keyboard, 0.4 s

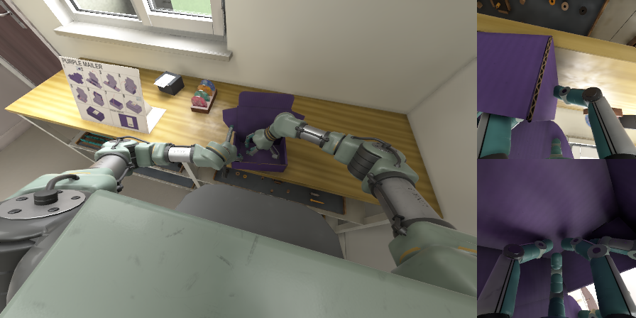R 54 634 432, -48 87 14, -87 -45 -20, 16, tips 0 -15 146, 15 8 147, -14 8 146. L -31 620 406, 19 79 58, -87 41 -28, 85, tips 0 1 140, 30 -23 149, -98 -57 127. Base. Head 15 59. Camera 659, 0 86 51, 100 0 0

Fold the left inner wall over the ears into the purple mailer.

R> a23 f3 w2 k1 e3 j3 z3 thumb 0 -2 1 L> z2 middle 1 1 2
